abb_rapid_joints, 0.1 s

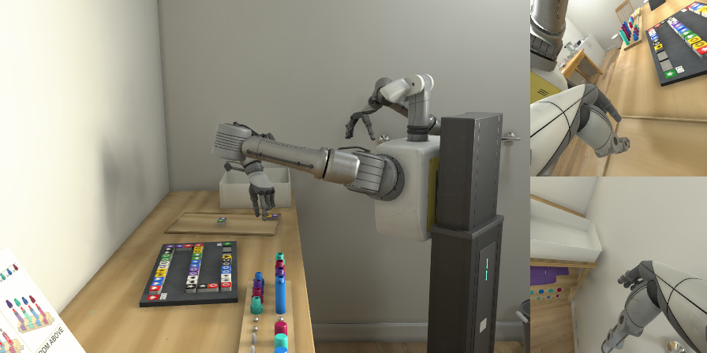R joints 42 82 -2 123 82 -97 44, 547 -424 1060, 0 0 -100, 100 0 0, 104, tips 9 -10 133, 25 112 135, 7 113 135, -11 113 131. L joints 93 58 -85 108 130 -104 -128, 510 230 863, -1 0 -100, 96 -28 -1, 20, tips 14 -26 134, 16 -76 136, 7 -47 80, -11 -43 71. Torso joints 552. Base. Camera -694 1424 1349, 69 -70 -20, -72 -70 -2
T_ROB_R: MoveAbsJ [42.1,82.5,-2.0,122.7,81.5,-97.4,44.1], vmax, fine, tool0;
T_ROB_R: g_MoveTo 103.7;
T_ROB_R: Set_thumb [8.8,-10.0,133.1];
T_ROB_R: Set_index [24.9,112.3,134.9];
T_ROB_R: Set_middle [6.5,112.7,135.3];
T_ROB_R: Set_ring [-11.4,113.1,131.3];
T_ROB_L: MoveAbsJ [93.3,58.4,-85.1,108.0,130.1,-104.0,-128.3], vmax, fine, tool0;
T_ROB_L: g_MoveTo 19.6;
T_ROB_L: Set_thumb [14.5,-25.7,134.4];
T_ROB_L: Set_index [16.4,-76.2,135.8];
T_ROB_L: Set_middle [6.8,-46.8,80.1];
T_ROB_L: Set_ring [-10.8,-43.3,71.0];
Set_torso [552.5];
Set_base [0.0,0.0,0.0];

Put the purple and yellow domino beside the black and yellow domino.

T_ROB_R: MoveAbsJ [41.9,82.5,-1.8,122.7,81.6,-97.3,44.1], vmax, fine, tool0;
T_ROB_L: MoveAbsJ [98.3,47.2,-89.2,101.6,127.7,-105.1,-138.0], vmax, fine, tool0;
T_ROB_L: g_MoveTo 19.2;
T_ROB_L: Set_thumb [14.1,-25.7,134.4];
T_ROB_L: Set_index [16.2,-75.8,135.7];
T_ROB_L: Set_middle [6.8,-47.0,80.4];
T_ROB_L: Set_ring [-11.2,-43.6,70.5];
